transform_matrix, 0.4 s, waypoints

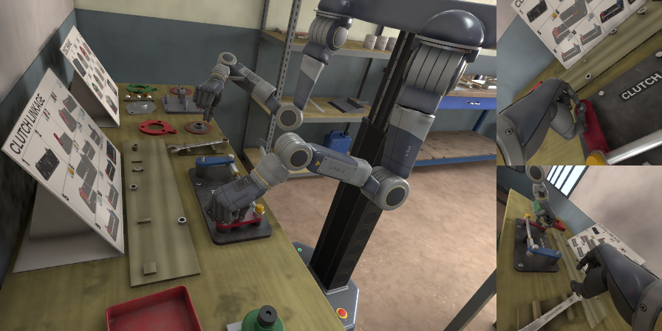R 471 -204 129, 27 38 -88, 52 71 47, 14, tips 15 26 124, 16 67 125, 7 44 74, -10 40 66, -21 39 59. L 523 185 31, 8 0 -100, -100 4 -8, 8, tips 18 -30 107, 18 -62 109, 6 -44 67, -10 -42 60, -21 -41 54. Base. Camera 741 694 527, -38 -77 -51, -92 36 15
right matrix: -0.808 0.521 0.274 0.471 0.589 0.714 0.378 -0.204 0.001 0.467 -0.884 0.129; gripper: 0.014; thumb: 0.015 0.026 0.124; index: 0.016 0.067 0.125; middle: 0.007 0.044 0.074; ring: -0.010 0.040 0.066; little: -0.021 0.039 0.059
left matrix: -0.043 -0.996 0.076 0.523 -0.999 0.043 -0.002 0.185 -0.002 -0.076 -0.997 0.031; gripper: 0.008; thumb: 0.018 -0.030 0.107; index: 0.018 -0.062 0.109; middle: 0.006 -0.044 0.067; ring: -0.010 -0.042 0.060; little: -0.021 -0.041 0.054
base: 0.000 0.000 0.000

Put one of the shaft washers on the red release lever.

right index: 0.015 0.067 0.125; middle: 0.006 0.044 0.074; little: -0.021 0.039 0.060
left matrix: -0.043 -0.996 0.077 0.523 -0.999 0.043 -0.002 0.185 -0.001 -0.077 -0.997 0.031; thumb: 0.018 -0.029 0.107; index: 0.018 -0.063 0.109; little: -0.021 -0.041 0.053
